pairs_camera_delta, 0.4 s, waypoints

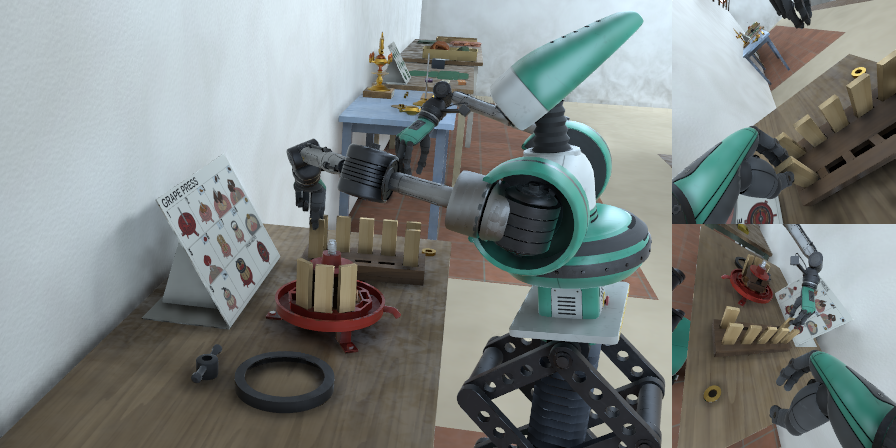R 207 -144 1987, -4 95 32, -79 17 -59, 28, tips 15 26 125, 24 68 125, 6 69 125, -10 40 66, -21 39 60. L -49 -2 1797, -4 95 32, -12 31 -94, 7, tips 15 -40 124, 21 -63 127, 3 -62 126, -10 -40 67, -22 -39 60. Base. Camera 697, 4 -95 -32

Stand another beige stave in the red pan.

R: position x=+0 y=+0 z=+0 grip=+1 thumb thumb_x=+0 thumb_y=+0 thumb_z=+0 middle middle_x=+0 middle_y=+0 middle_z=+0 ring ring_x=+0 ring_y=+1 ring_z=+0 little little_x=+0 little_y=+0 little_z=-1 | L: position x=-1 y=-42 z=-35 rotation rx=+0.3 ry=-6.7 rz=-2.2 grip=-7 thumb thumb_x=+0 thumb_y=-11 thumb_z=-4 index index_x=+0 index_y=+4 index_z=-1 middle middle_x=+0 middle_y=+6 middle_z=-2 ring ring_x=+0 ring_y=-1 ring_z=+0 little little_x=+0 little_y=+0 little_z=+0 | base forward=+0 left=+0 turn_left=+0.0
